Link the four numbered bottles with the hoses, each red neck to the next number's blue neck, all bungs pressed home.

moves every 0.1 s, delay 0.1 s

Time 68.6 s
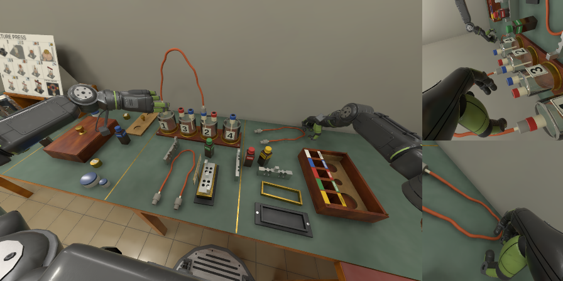C545 R616619375500600500492500600018t517524606i517570608m507544574r490540566l479539559e611564276 L449576373532545584406505533054t515488624i524419625m507419625r490460565l478460558e375558278 E513545

L540470486501505501500r500500501l501500501
L536474488501504501500
L530478491501502501500
L522483493l500501501
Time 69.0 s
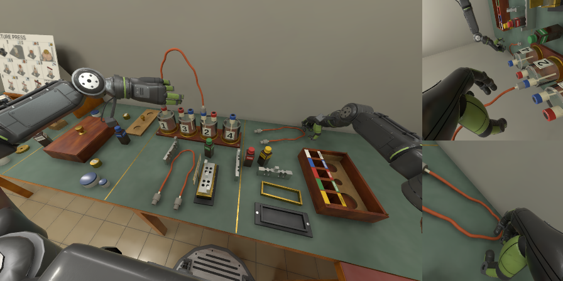C545 R616619375500600500492500600018t517524606i517570608m507544574r490540566l479539559e611564276 L466563367537544582408503540054t515488624i524419625m507419625r490460566l479460559e378556284 E513545

L515488495500502500500
L508493497
hold
hold
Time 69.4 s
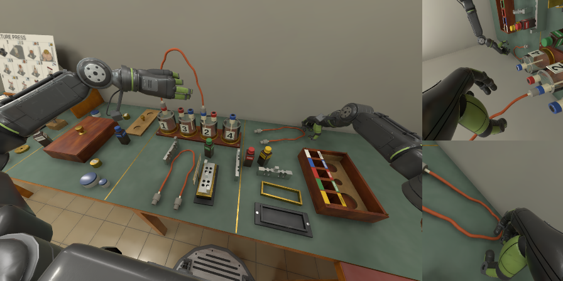C545 R616619375500600500492500600018t517524606i517570608m507544574r490540566l479539559e611564276 L473558365538544581409502542054t515488624i524419625m507419625r490460566l479461560e381555288 E513545

hold
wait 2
L499499499
hold
hold
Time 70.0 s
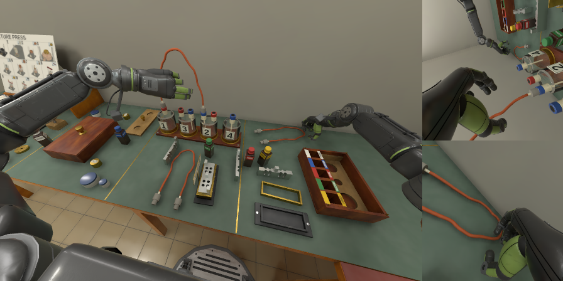C545 R616619375500600500492500600018t517524606i517570608m507544574r490540566l479539559e611564276 L473558365538544581409502542054t515488624i524419625m507419625r490460566l479461560e381555288 E513545

hold
R499502501500500498500t500501500i500499500
R499506504500499496500t500503499i501497499m500500499r500500499l500500499
R498511506501498494500t500501500i500499500m500499500r500500501l500501500
R497514507501498492500t500503499i500498499m500500499r500500499
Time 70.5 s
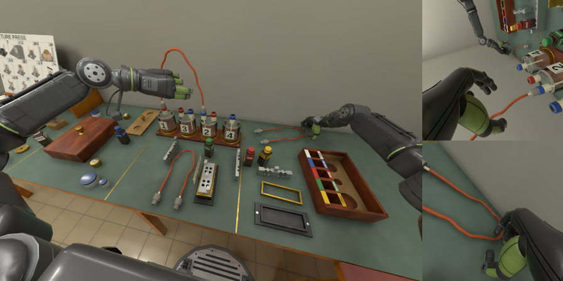C545 R616621376503600500491500600016t517525606i517569607m507544574r490540566l479539559e609564277 L473558365538544581409502542054t515488624i524419625m507419625r490460566l479461560e381555288 E513545

R497516506501497490500t500503501i500497501m500500501r500500501l500500501
R497515505502497489500t500501500i500498500m499500500
R498513503502498491500t500502501i500498501m500500501
R499509501501498493500t500501499i500498499m500500499l500500499
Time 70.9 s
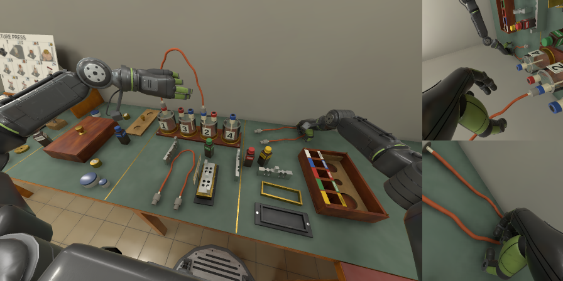C545 R615628379517598502487500599012t517528606i517566608m506544574r490540566l479539560e606567279 L473558365538544581409502542054t515488624i524419625m507419625r490460566l479461560e381555288 E513545

R500505499t500501500i500499500m500500501l501500500
Rt500501499i500498499m500500499r500500499l500500499
Rt500503499i500496499m500500498r500500497l500500498
Rt501505498i501494498m500500497l501500497
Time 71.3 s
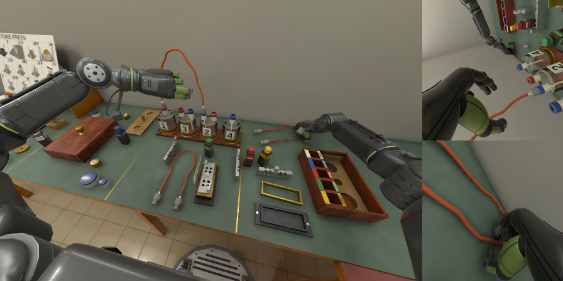C545 R615630380523597504485500599010t517529606i518564607m506543574r490540566l479539559e606568280 L473558365538544581409502542054t515488624i524419625m507419625r490460566l479461560e381555288 E513545

Rt500504501i500497501m500500501r500500501l500500501
R500501499i500497502l500500502
R501503499i500497502
Rt500502501i500497502
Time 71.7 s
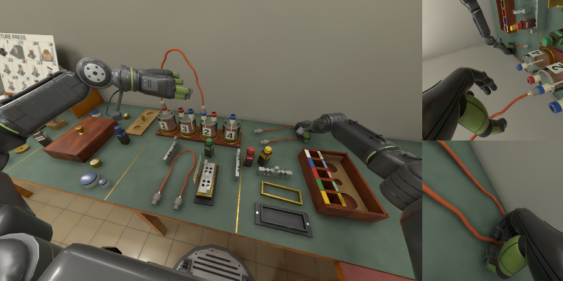C545 R615630380523597504485500599003t518534606i518560606m506543573r490540565l479539559e605568280 L473558365538544581409502542054t515488624i524419625m507419625r490460566l479461560e381555288 E513545

Rt500502500i500496501
Rt500503500i500496501
Rt500503500i500496501
R501504496499500499500t500503500i500496501
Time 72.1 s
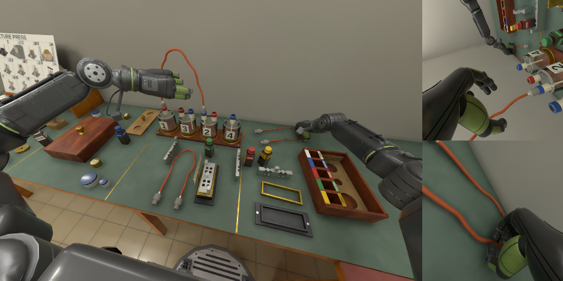C545 R615630380523597504485499599000t517536606i519557607m506543574r490540566l479539560e605568280 L473558365538544581409502542054t515488624i524419625m507419625r490460566l479461560e381555288 E513545

R501505496i500495500
Rt500504500i500499500
R501504497t500502499i500498499
R501495497t501504497i501495498m500500498r500501498l500500498
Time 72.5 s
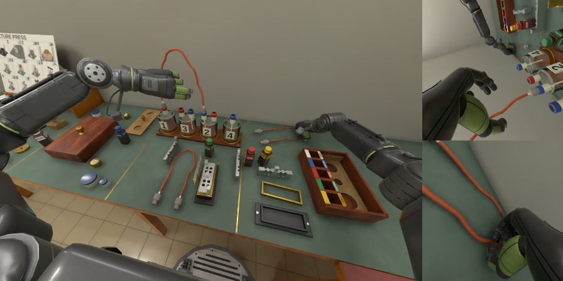C545 R615630380524597504485499599000t517537607i518556608m506543574r490540566l479539560e605568280 L473558365538544581409502542054t515488624i524419625m507419625r490460566l479461560e381555288 E513545

R500484498t501506496i501492497m500500497r500500497l501500497
R496471500t501505497i501494497m500500497
R490465500t500504498i501496498m500500497r500500497l501501497e504481498
R482461502501500501500i501497498m500500497r500500497e502479499
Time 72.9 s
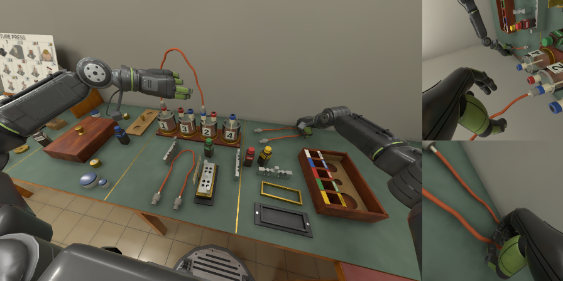C545 R613622380524597503485500599000t518537607i519555608m506543571r491540563l479539557e607565279 L473558365538544581409502542054t515488624i524419625m507419625r490460566l479461560e381555288 E513545

R475459504503501501500m500500497l500500498e501481501
R470460505507503502500m500500497r499501498l500501498e503483499
R466463504510504503500m500501498
R464464505511504503500t500503498
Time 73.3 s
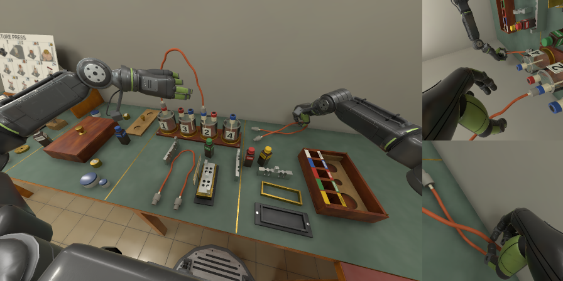C545 R602605382522597510488492599000t518537607i519555608m507544567r490541560l479540554e609557279 L473558365538544581409502542054t515488624i524419625m507419625r490460566l479461560e381555288 E513545

R463466505511504503500
R463465506512503503500
R464464505512503503500
R467462505511504503500
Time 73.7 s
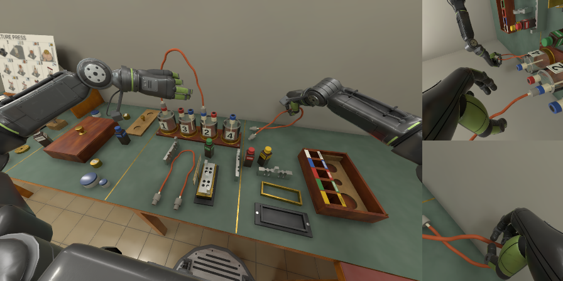C545 R585590386519595526494474596000t518536607i519555608m507544566r490541560l479541554e609552278 L473558365538544581409502542054t515488624i524419625m507419625r490460566l479461560e381555288 E513545

R470460504510504503500e491487507
R474457503510504503500i500497499e491484506
R477455502510503503500e491486506
R482454501510503502500e491487506
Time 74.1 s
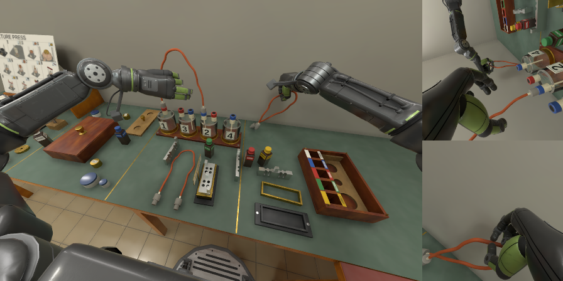C545 R571570389516590541502458591000t518536607i519555608m507544566r490541560l479541554e605545281 L473558365538544581409502542054t515488624i524419625m507419625r490460566l479461560e381555288 E513545

R485451501509503502500t500504498e491484504
R488450500508502502500t501505498i501496498m500500499r500501499e491482503 L501499499
R491449499508502502500t501506497m500500498r500501498l500500499e491483503
R494450499507502502500i501495497l500500498e491482502
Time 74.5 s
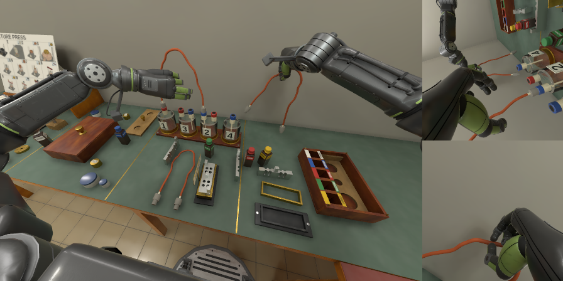C545 R566550390516585551506448585000t518536607i519555608m507544566r490541559l479541553e602539282 L473558365538544581409502542054t515488624i524419625m507419625r490460566l479461560e381555288 E513545

R497450499507502502500t501507496i501494497m500500498r500501498e490480502
R498456498506502502500r500501498l500501499e491483501
R500464498504502501500m500501499l500501499e492486500
R500472498503501501500m500501499
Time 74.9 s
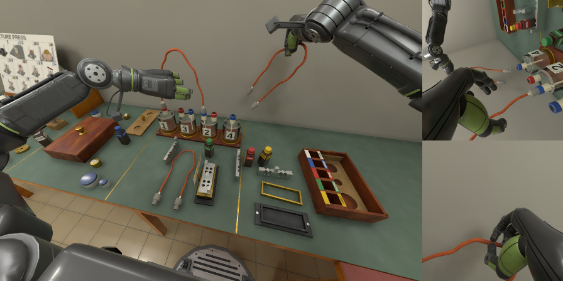C545 R564531390515580558510440580000t518537607i519554608m507544564r490543557l478542552e598532283 L473558365538544581409502542054t515488624i524419625m507419625r490460566l479461560e381555288 E513545

R501480498
R501490498502500500500
R501496499
hold
